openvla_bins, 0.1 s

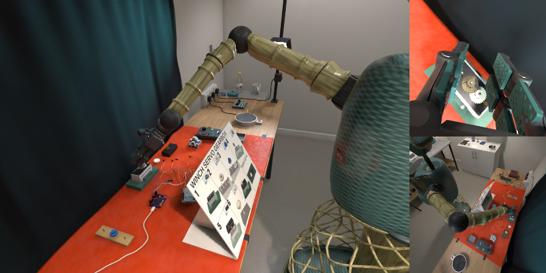R -296 97 1030, -65 73 23, -24 -48 85, 35. Base. Camera 701, -5 -87 -50

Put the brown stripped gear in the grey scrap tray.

128 129 129 128 128 128 51 128 128 128
